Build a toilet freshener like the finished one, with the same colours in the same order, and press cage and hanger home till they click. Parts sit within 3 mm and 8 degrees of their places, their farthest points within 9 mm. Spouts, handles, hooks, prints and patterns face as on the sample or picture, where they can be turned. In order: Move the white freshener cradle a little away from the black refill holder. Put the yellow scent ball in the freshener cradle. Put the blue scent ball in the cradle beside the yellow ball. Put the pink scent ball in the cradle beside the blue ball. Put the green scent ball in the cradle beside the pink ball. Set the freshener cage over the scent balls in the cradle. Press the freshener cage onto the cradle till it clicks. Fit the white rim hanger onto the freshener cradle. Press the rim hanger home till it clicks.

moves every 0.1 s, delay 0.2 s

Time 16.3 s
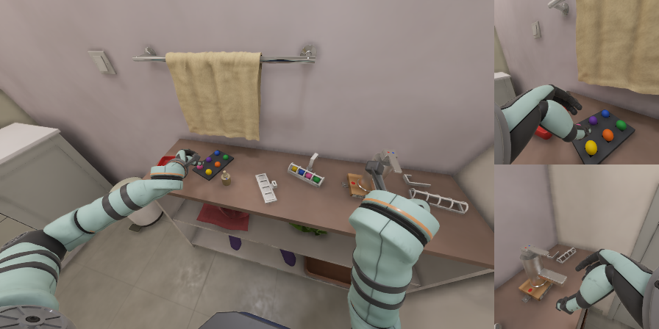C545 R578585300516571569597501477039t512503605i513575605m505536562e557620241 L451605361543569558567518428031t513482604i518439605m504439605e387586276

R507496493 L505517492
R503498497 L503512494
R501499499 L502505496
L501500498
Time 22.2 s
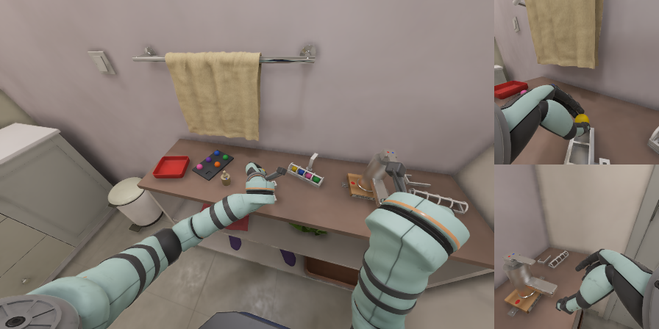C545 R583584296519571568596501471039t512503605i513575605m505536562e556620241 L509618357542570557569516430017t513477604i517449605m503446605e441611286

L500505500
hold
hold
hold
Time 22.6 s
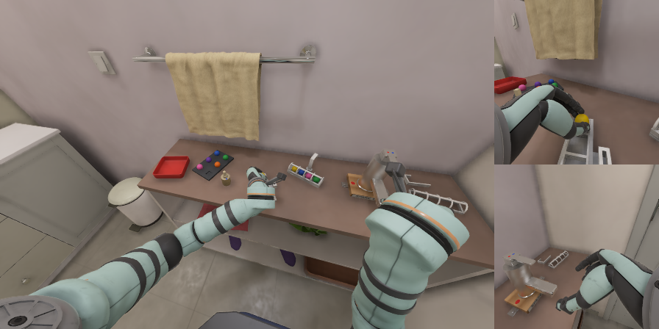C545 R583584296520571568596501471039t512503605i513575605m505536562e556620241 L509623357542570557569516430016t512477604i518450605m504446605e442613284

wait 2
Lt501495499i500502499m500502499
Lt501500500i500501500m500501500
Lt500501500i500499500m500499500
Lt500502500i500498500m500498500
Lt500502500i500498500m500497500
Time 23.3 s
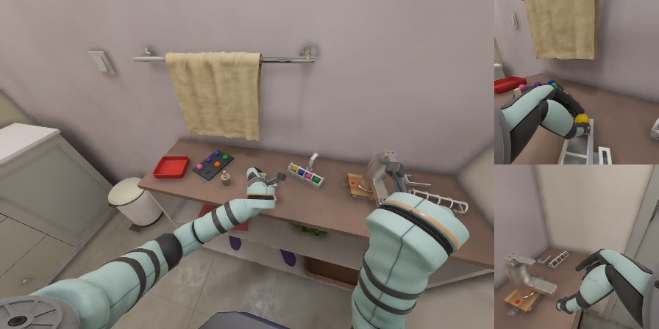C545 R583584296520571568596501471039t512503605i513575605m505536562e556620241 L509623357542570557569516430018t513478605i518449605m504445605e442613284

Lt500503500i500497500m500497500
Lt500504500i500492500m500495500
hold
Li500494500
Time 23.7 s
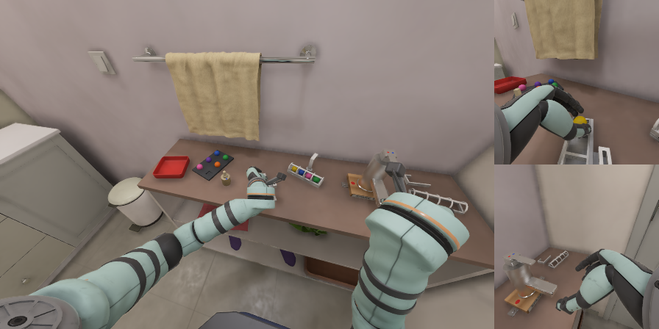C545 R583584296519571568596501471039t512503605i513575605m505536562e556620241 L509623357542570557569516430024t512480605i518446605m504442605e442613284

hold
L499495499
L499489498
L496482500
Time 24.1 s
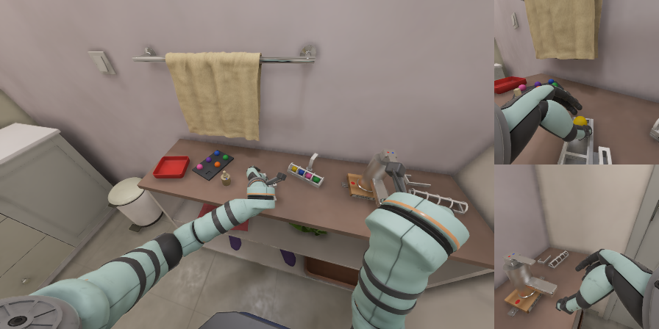C545 R583584296520571568596501471039t512503605i513575605m505536562e556620241 L509623357542570557569516430031t512483605i518439605m504439605e442613284

L490476504501498500500
L480478511501496499500e492495507
L467486520501495499500e482492509
L459493525502494499500e477492507
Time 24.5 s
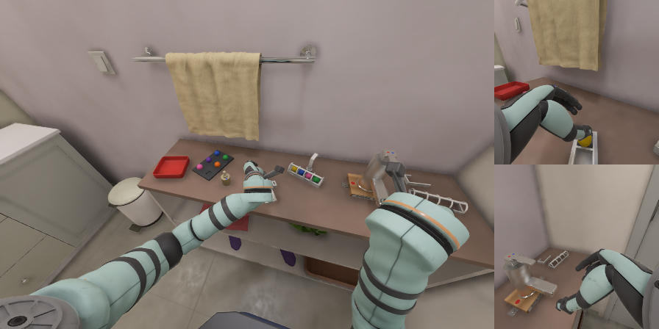C545 R583584296519571568596501471039t512503605i513575605m505536562e556620241 L506615358541570558571516431032t512483605i518439605m504439605e442613285

L456497526502493499500e476492505
L455499526502493499500e476491505
L456501526502493500500e477490505
L458503525501493500500e481490504
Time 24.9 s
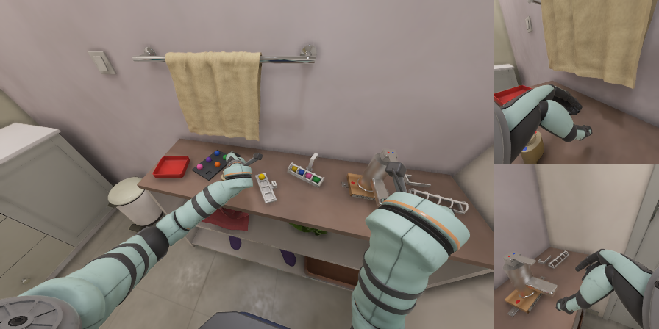C545 R583584296519571568596501471039t512503605i513575605m505536562e556619241 L488613370537568563577516438032t512483605i518439605m504439605e432610287

L462504522501493499500e484491504
L468504519501494499500
L473504516501496500500
L479503512501497500500
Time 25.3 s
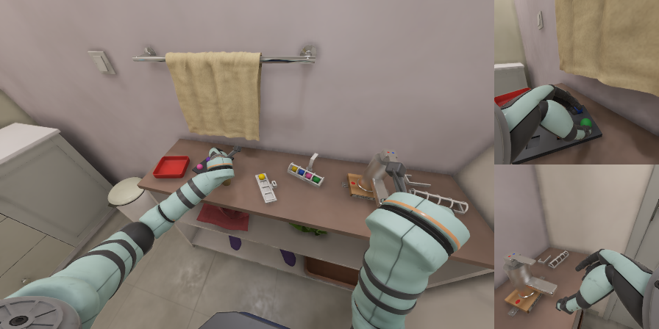C545 R583584296520571568596501471039t512503605i513575605m505536562e556619241 L470615381531567568583516447032t512483605i518439605m504439605e423605289

L486503507501497500500
L491501504
hold
hold
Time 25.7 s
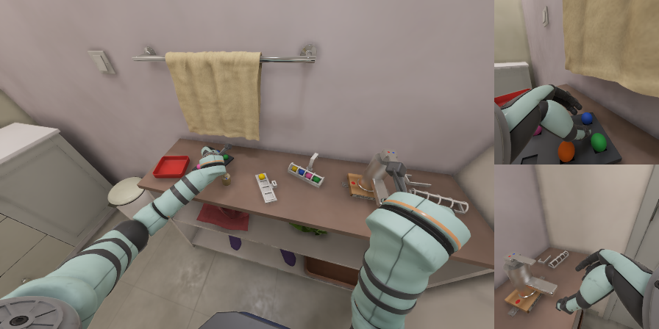C545 R583584296520571568596501471039t512503605i513575605m505536562e556619241 L462617386528566570585516451032t512483605i518439605m504439605e420604289

hold
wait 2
L499499504500502500500
L498501510500504500500
L497503515501506500500e494487509
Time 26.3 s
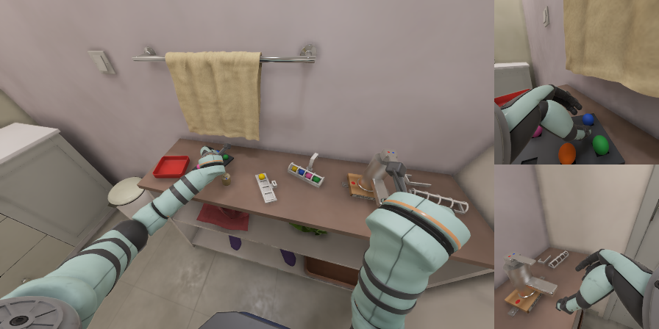C545 R583584296520571568596501471039t512503605i513575605m505536562e556619241 L461617386528566570585517451032t512483605i518439605m504439605e420603289

L496506518501508500500
L497509513500506500500
L498509507500504500500
L499507502
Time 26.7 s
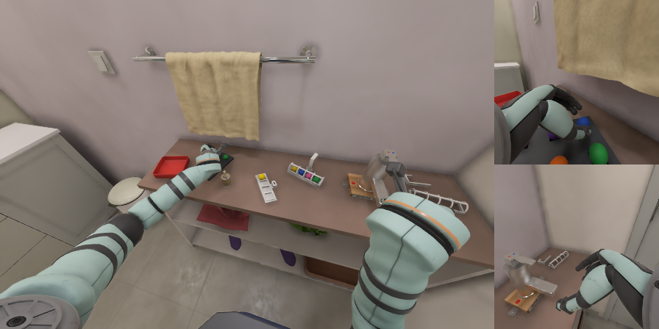C545 R583584296520571568596501471039t512503605i513575605m505536562e556619241 L460620394534565568580517443032t512483605i518439605m504439605e417598293

L500504499
L501502499
hold
hold
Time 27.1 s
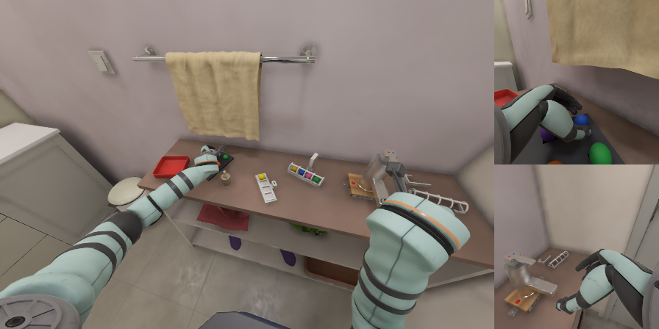C545 R583584296520571568596501471039t512503605i513575605m505536562e556619241 L459623395536565567579517441032t512483605i518439605m504439605e417598293

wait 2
Lt500494500i500504500m500505500
hold
Lt500494500
Lt500495500i500504500m500505500
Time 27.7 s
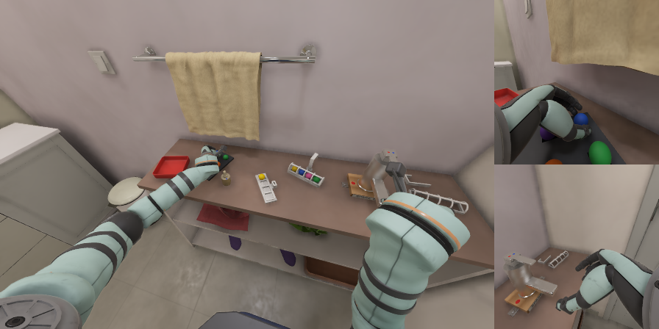C545 R583584296520571568596501471039t512503605i513575605m505536562e556619241 L460624395536565567579517441027t512480605i518441605m504441605e417599293

Lt500500499m499500500
Lt500501500i500504501
Li500504501m500499500
Li500505500
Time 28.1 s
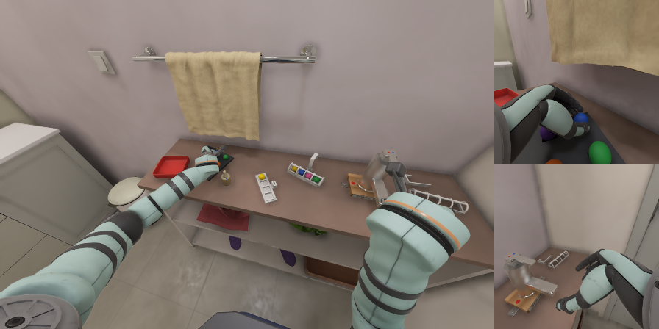C545 R583584296520571568596501471039t512503605i513575605m505536562e556619241 L460624395536565567579517441021t513478605i518445605m503443606e417599293

Lt500498500i500502499m500501500
Lt501494498i499504498m500502499
hold
Lt500494499m500502499
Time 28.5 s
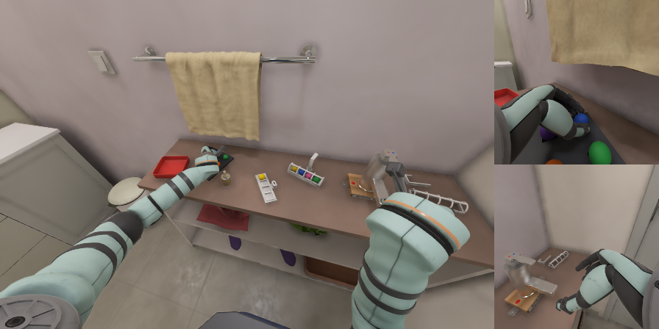C545 R583584296520571568596501471039t512503605i513575605m505536562e556620241 L460624395536565567579517441020t513478605i518448605m503443605e417599293

L500494498t500494499i500505499
L500488498t500493499
L503480497m500502500
L508473493t501492498e499494504
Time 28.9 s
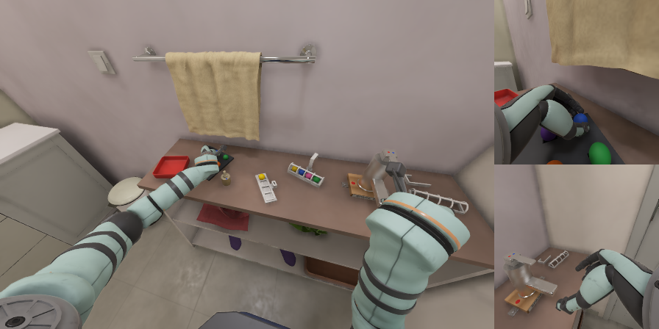C545 R583584296520571568596501471039t512503605i513575605m505536562e556619241 L459622395536565567579517441018t512477604i518448605m503444605e417598293

L517474484500501501500i500505498m500503499
L529481473499502501500
L537489466499503501500t501492498i499506498m501504499
L541494464499503501500t501490498e517515495
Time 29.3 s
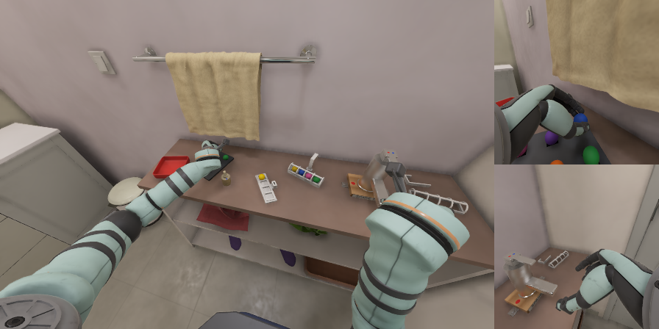C545 R583584296520571568596501471039t512503605i513575605m505536562e556620241 L465613390536566566578517440018t512476604i518449605m503444605e417598293

L542496464499503500500t501489497i499507498e520514495
L542498463499504500500e523515493
L542499463499504501500m500504498e526516492
L541500463499503501500e528515491
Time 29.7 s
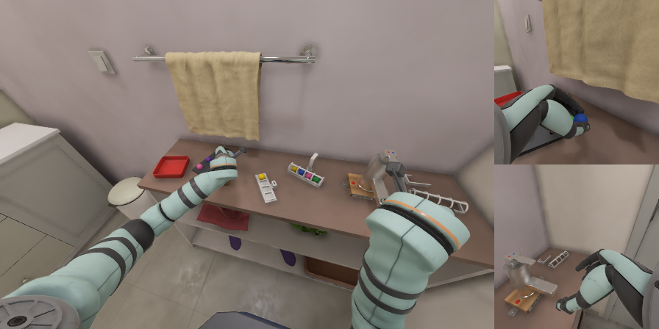C545 R583584296520571568596501471039t512503605i513575605m505536562e556620241 L485611372539567563575517435017t512476604i518449605m504444605e426606289

L540502464499503501500e529514491
L539503465499503501500e528512490
L534507469499503500500e525510490
L527511476499502500500e518508490
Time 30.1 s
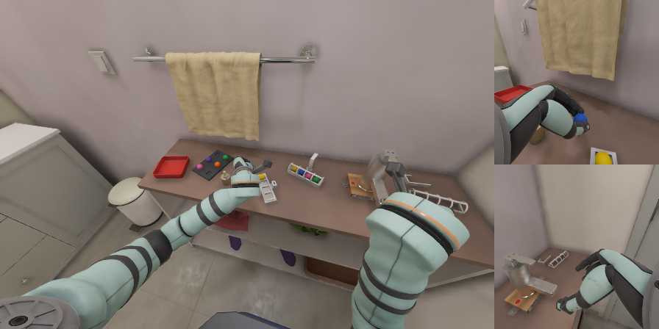C545 R583584296520571568596501471039t512503605i513575605m505536562e556619241 L502613356541569560571517432017t512476604i517449605m503444605e438613285

L519515483499502500500e511506493
L509518491e504505493
L502516497e501505492
L500510498e502504493
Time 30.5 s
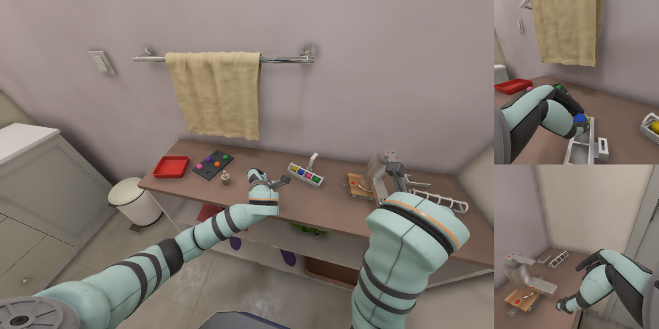C545 R583584296519571568596501471039t512503605i513575605m505536562e556619241 L511618349542570558570516430017t512476604i517449605m503444605e443615281

L500505499e502502496
L500501499
hold
hold
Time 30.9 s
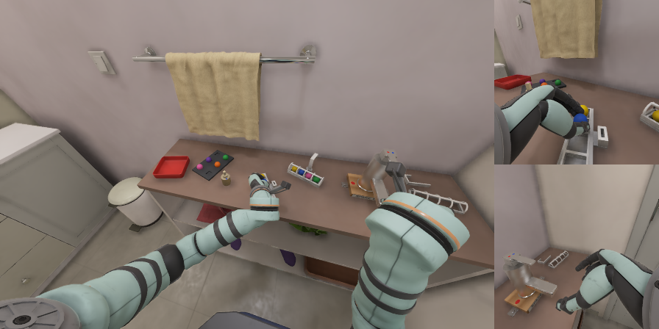C545 R583584296520571568596501471039t512503605i513575605m505536562e556620241 L511623349542570558569516430017t512476604i517449605m503444605e444617278

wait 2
Lt500495499i500503499m500502499
Lt500499500i500501500m500501500
Lt500501500i500499500m500499500
Lt500501500i500498500m500498500
Lt500502500i500498500m500497500
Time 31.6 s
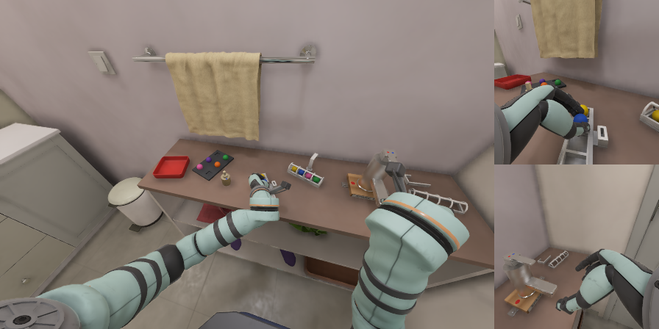C545 R583584296520571568596501471039t512503605i513575605m505536562e556620241 L511623349542570558569516430019t512477605i518449605m503444605e444617278

Lt500502500i500497500m500497500
Lt500504500i500492500m500496500
Lm500498500
hold
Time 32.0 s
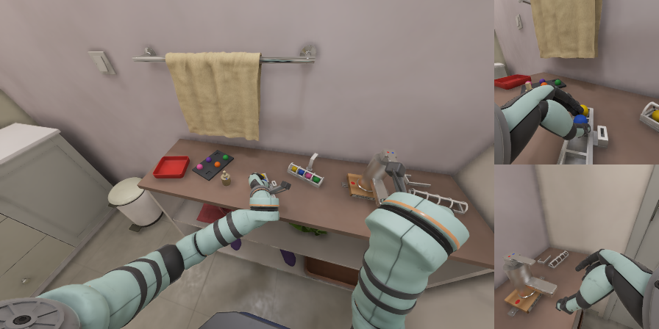C545 R583584296519571568596501471039t512503605i513575605m505536562e556620241 L511623349542570558569516430024t512479605i518446605m503440605e444617278

Lt501502500
L500495499i500499500
L499489499
L497481500500500501500
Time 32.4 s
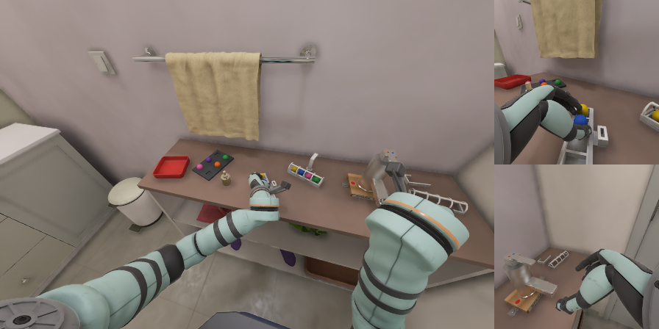C545 R583584296519571568596501471039t512503605i513575605m505536562e556620241 L511623349542570558569516430031t512482604i518439605m503439605e444617278

L492474501
L483470503e494496506
L472468506e484495508
L462470509e477495506
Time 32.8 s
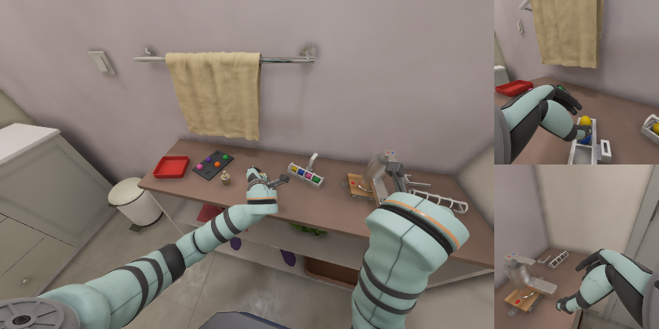C545 R583584296519571568596501471039t512503605i513575605m505536562e556620241 L509614349542570558569516430031t513483604i518439605m503439605e445617279

L456475510e471495504
L452482510e465494501
L451489511501500499500e460493498
L451494511e457491495
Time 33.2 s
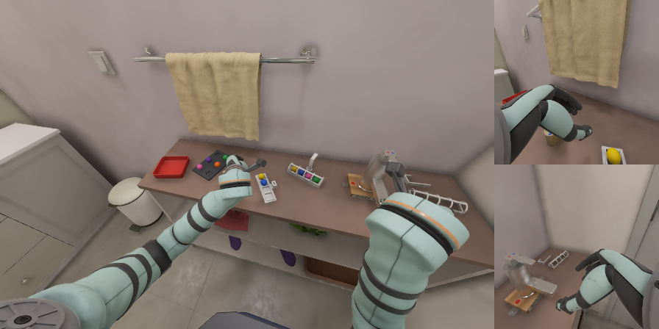C545 R583584296519571568596501471039t512503605i513575605m505536562e556620241 L492603354542570557569516430031t513483604i518439605m503439605e435615281

L450500511e455488492
L450506511e455486488
L452511510e458486485
L456515509e463486484
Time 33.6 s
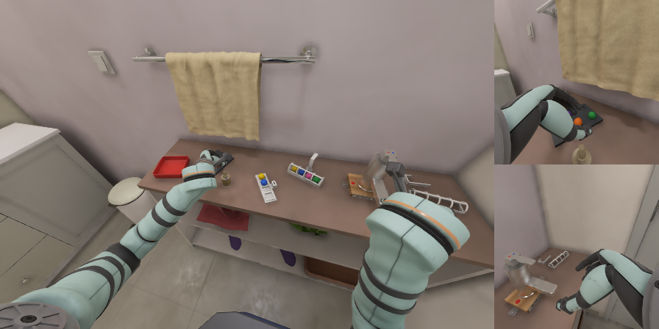C545 R583584296519571568596501471039t512503605i513575605m505536562e556620241 L467603360543569558569516429031t513483604i518439605m503439605e411609277

L462519508e471488484
L470519507e479491486
L476517505e485493489
L481515503
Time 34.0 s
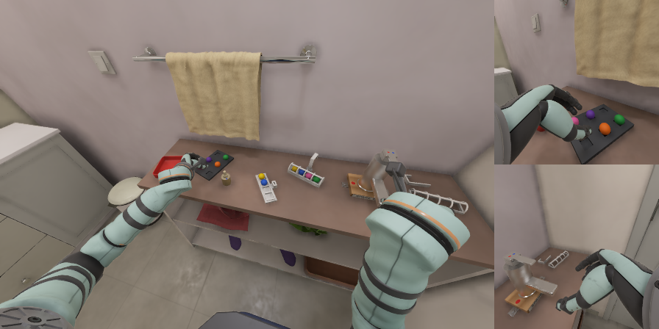C545 R583584296520571568596501471039t512503605i513575605m505536562e556620241 L450611364543569558569516429031t513483604i518439605m503439605e397604270

L487511502
L493505501501500500500
L497501499
hold
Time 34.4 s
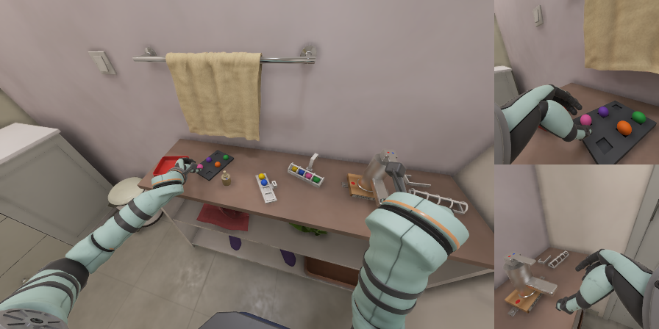C545 R583584296520571568596501471039t512503605i513575605m505536562e557620241 L444616365543569558569516430031t513483604i518439605m503439605e394603267

hold
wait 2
L501499505
L501501510
L501505515
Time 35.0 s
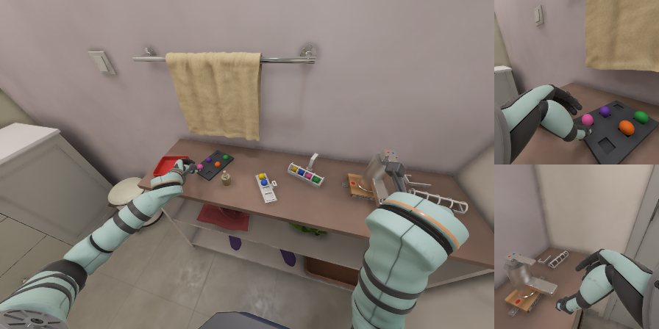C545 R583584296520571568596501471039t512503605i513575605m505536562e556620241 L443617365543569558569517430031t513483604i518439605m503439605e394603266

L501508517500499500500
L501510512
L501510506500500500500e504500505
L500507502
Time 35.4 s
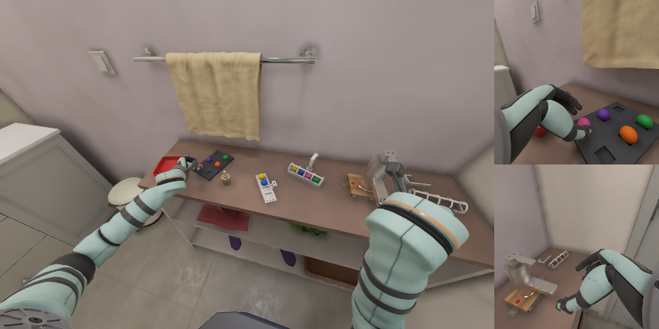C545 R583584296520571568596501471039t512503605i513575605m505536562e556620241 L443620372543569559569516430031t513483604i518439605m503439605e397603270

L500504500
hold
hold
hold
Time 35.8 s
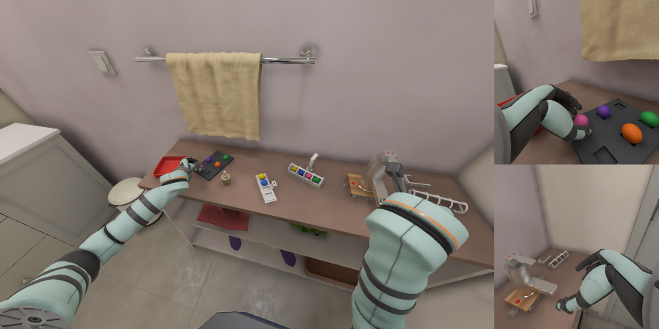C545 R583584296520571568596501471039t512503605i513575605m505536562e557620241 L443624374543569558569516430031t513483604i518439605m503439605e398604271

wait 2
Lt500495500i500505500m500505500
hold
Lt500495500i500505500m500505500
Lt500495500i500505500m500505500
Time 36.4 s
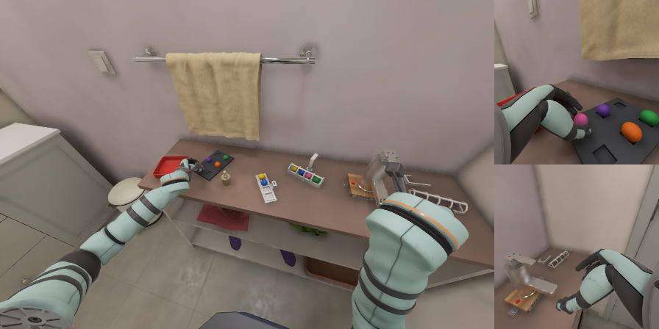C545 R583584296520571568596501471039t512503605i513575605m505536562e557620241 L443624374543569558569516430027t513481605i518441605m503441605e398604271

Lt500498500i500505500m500505500
Lt500501500i500505500m500499500
Li500505500
Lt500497499i500501499m500502499
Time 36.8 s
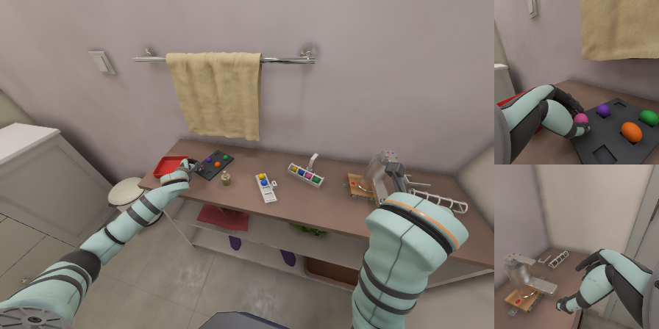C545 R583584296520571568596501471039t512503605i513575605m505536562e557620241 L443624374543569558569516430020t513478605i518447605m503445606e398604271

Lt500492498i500502499m500504499
Lt500489498i500504498m500505499
L500495498t500492498m500503499
L500489498t500492498m501504499
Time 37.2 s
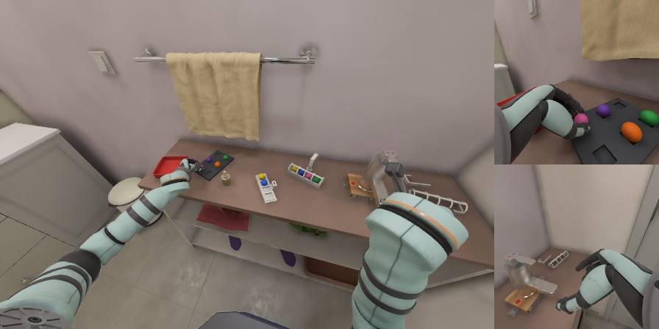C545 R583584296520571568596501471039t512503605i513575605m505536562e556620241 L443624374543569558569516430018t513478604i518448605m503445605e398604271

L503481498i499504499
L506473497
L514468493t500492498e502496510
L525466488m500505498e509500513
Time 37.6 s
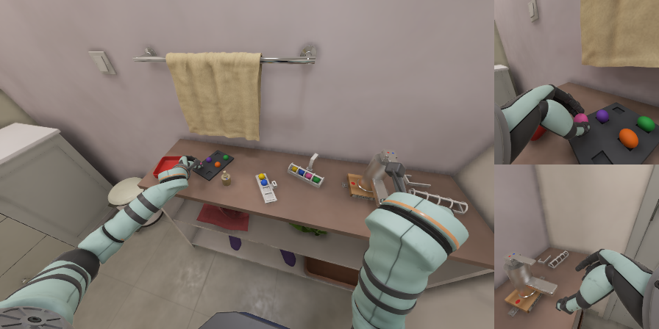C545 R583584296520571568596501471039t512503605i513575605m505536562e557620241 L444619374543569558570516430017t513477604i518449605m504445606e398603272

L534468484e518506514
L539472482t501490498i500505498e526510514
L543478480t501489497i500506498m500505498e532513513
L545485479499500500500e537515512
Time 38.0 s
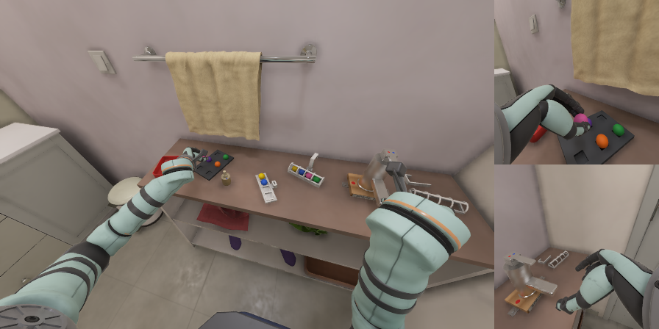C545 R583584296520571568596501471039t512503605i513575605m505536562e556619241 L458604367543569559570516430017t513477604i518449605m503445605e404604277

L545490479e540515510
L546494479m500506498e541514507
L547498478e541513503
L546503478e540511500
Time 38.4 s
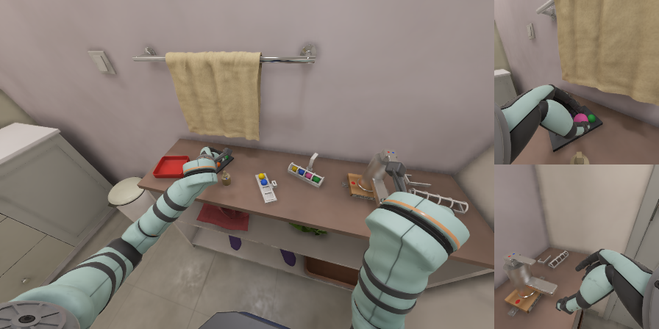C545 R583584296520571568596501471039t512503605i513575605m505536562e556619241 L475599359542570558570516430017t514476604i518449605m503445605e417609281

L545508478e537510497
L544513479e534508495
L541518481e529507493
L537522482499501501500e523505493
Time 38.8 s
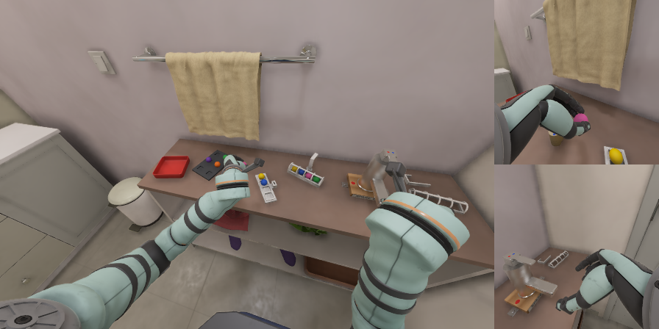C545 R583584296520571568596501471039t512503605i513575605m505536562e556619241 L495602350542570558570516430016t514476604i518449605m503445605e434615281

L531524485e517504493
L522525488e509503494
L514524492e502503496
L506521496e500503495
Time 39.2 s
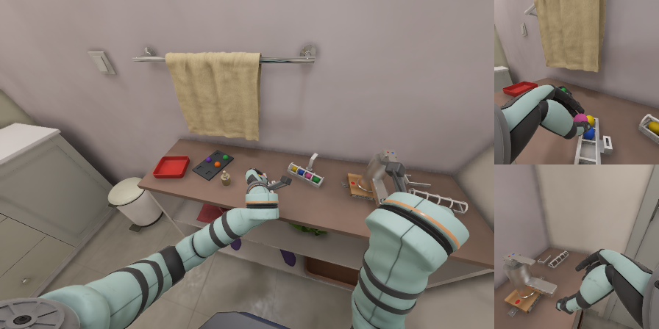C545 R583584296520571568596501471039t512503605i513575605m505536562e556620241 L510613343542570557569516430016t514476604i518449605m503445605e445618277

L501515498e500504493
L500509499e500504493
L500504499e501502496
hold
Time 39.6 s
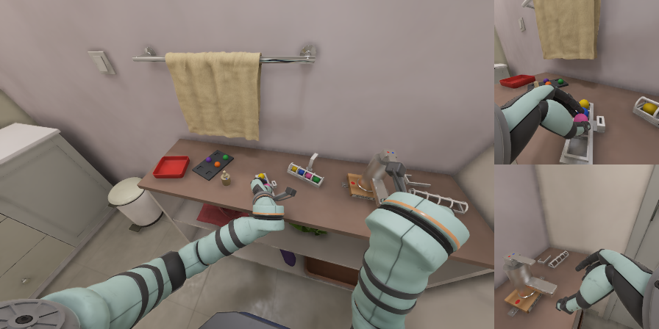C545 R583584296519571568596501471039t512503605i513575605m505536562e556619241 L513622342542571557569516430016t514476604i518449605m503445605e446619274

Lt499490498m501506498
hold
hold
hold
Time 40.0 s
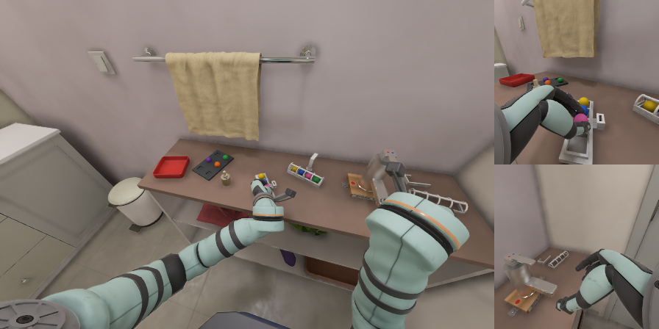C545 R583584296519571568596501471039t512503605i513575605m505536562e556620241 L513623342542571557569516430017t513477604i518450605m503445605e446620273

Lt500492498i499503499m500504498
Lt500497500i500501500m500502500
Lt500501500i500499500m500499500
Lt500501500i500499500m500499500
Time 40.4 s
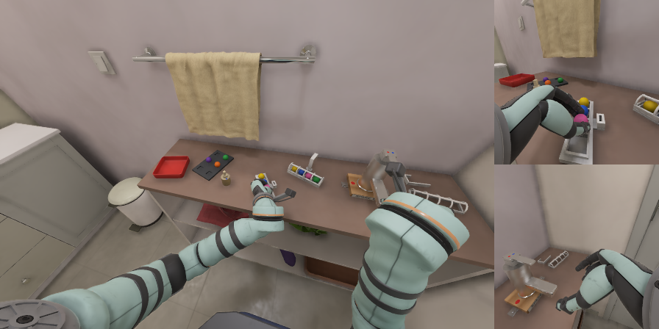C545 R583584296519571568596501471039t512503605i513575605m505536562e556620241 L513623342542571557569516430017t513477605i518450605m503445605e446620273

Lt500502500i500498500m500498500
Lt500502500i500497500m500497500
Lt500505500i500493500m500495500
Lt500504499i500492500
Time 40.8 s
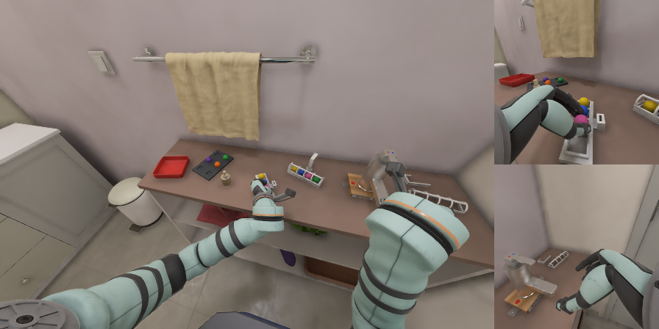C545 R583584296519571568596501471039t512503605i513575605m505536562e556620241 L513623342542571557569516430021t513479605i518448605m503443606e446620273

hold
hold
hold
L499493499t500499500
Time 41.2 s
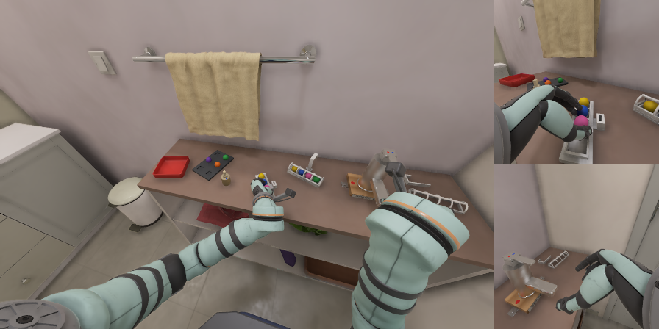C545 R583584296519571568596501471039t512503605i513575605m505536562e556620241 L513623342542571557569516430031t512483604i518440605m503439606e446620273

L498486500
L495480502501500499500
L490476506501501499500
L480478515501503500500e482493514
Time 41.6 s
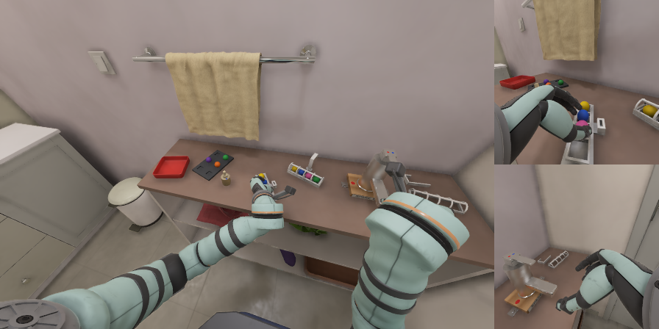C545 R583584296519571568596501471039t512503605i513575605m505536562e556620241 L512619342542570557569516429031t512483604i518439605m503439606e446620273

L470482523501505500500e467489518
L464487527501506499500e459486517
L463492528501506499500e456484514
L463496529502506499500e456481512
